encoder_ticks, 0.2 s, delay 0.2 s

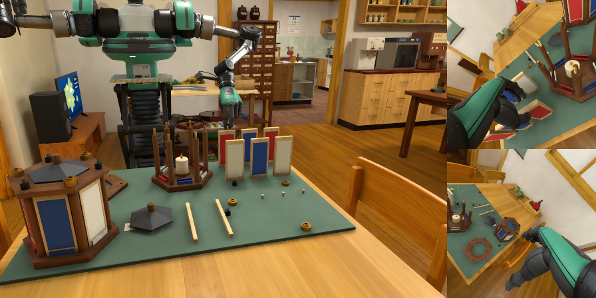R joints 79 72 -40 109 89 -90 14, 443 -303 558, 0 1 -100, 94 35 1, 96, tips 15 -12 123, 21 106 124, 4 106 125, -13 107 122, -28 104 102. L joints 43 78 -69 118 36 -47 58, 436 304 186, 0 0 -100, -100 1 0, 31, tips 15 -24 125, 24 -70 125, 6 -70 125, -10 -40 66, -21 -39 60. Torso joints 370. Base. Camera 1469 52 468, -92 21 -34, 23 97 0
2943,2869,1588,3283,3066,1019,2209,96,15,-12,123,21,106,124,4,106,125,-13,107,122,-28,104,102,2534,2936,1268,3387,2457,1517,2711,31,15,-24,125,24,-70,125,6,-70,125,-10,-40,66,-21,-39,60,370,0,0,2048

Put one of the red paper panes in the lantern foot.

2943,2868,1588,3283,3066,1019,2209,96,15,-12,123,21,106,124,4,106,125,-13,107,122,-28,104,102,2520,2927,1262,3375,2433,1530,2725,31,15,-24,124,24,-70,125,6,-70,125,-10,-40,66,-21,-39,59,370,0,0,2048
